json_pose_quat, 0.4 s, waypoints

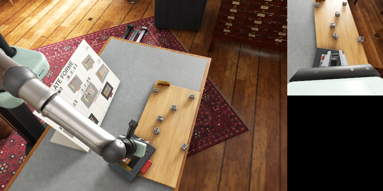R 757 -83 92, 21 58 -79, 98 -12 18, 25. Base. Camera 903 -435 927, -21 56 -80, 95 32 -3
{"arm": {"position": [0.757, -0.083, 0.092], "rotation": [0.146, -0.689, -0.647, -0.292], "gripper": 0.025}, "base": [0.000, 0.000, 0.000]}

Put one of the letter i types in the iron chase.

{"arm": {"position": [0.753, -0.107, 0.080], "rotation": [0.203, -0.756, -0.557, -0.277], "gripper": 0.020}}
